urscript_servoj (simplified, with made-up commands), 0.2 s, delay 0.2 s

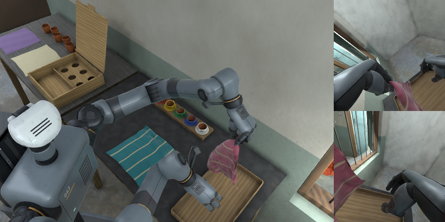R joints 114 34 -103 110 66 -73 155, 580 94 1002, 27 34 -90, 76 -65 -1, 34, tips 17 21 124, 26 72 124, 6 72 124, -15 72 121. L joints 71 63 -29 93 86 -89 7, 634 221 1178, 0 1 -100, -81 59 1, 0, tips 15 -41 124, 24 -51 125, 6 -51 127, -13 -47 121. Torso joints 600. Base. Camera 511 -397 1945, -13 67 -73, 98 20 0
right: servoj([1.9971, 0.5936, -1.8055, 1.9115, 1.1509, -1.2777, 2.7133])
right: rq_move(164)
right: set_thumb([0.017, 0.021, 0.124])
right: set_index([0.026, 0.072, 0.124])
right: set_middle([0.006, 0.072, 0.124])
right: set_ring([-0.015, 0.072, 0.121])
left: servoj([1.2347, 1.0914, -0.5058, 1.6155, 1.4981, -1.5559, 0.1179])
left: rq_move(255)
left: set_thumb([0.015, -0.041, 0.124])
left: set_index([0.024, -0.051, 0.125])
left: set_middle([0.006, -0.051, 0.127])
left: set_ring([-0.013, -0.047, 0.121])
set_torso([0.600])
set_base([0.000, 0.000, 0.0000])

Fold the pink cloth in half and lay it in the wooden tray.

right: servoj([1.9877, 0.8831, -1.8599, 2.1718, 0.8988, -1.0796, 2.7016])
right: rq_move(166)
right: set_ring([-0.014, 0.072, 0.121])
left: servoj([1.2310, 1.0921, -0.5056, 1.6171, 1.4979, -1.5542, 0.1200])
left: set_thumb([0.019, -0.066, 0.114])
left: set_index([0.023, -0.038, 0.119])
left: set_middle([0.006, -0.041, 0.122])
left: set_ring([-0.012, -0.047, 0.121])
set_torso([0.601])
set_base([0.000, 0.000, 0.0002])
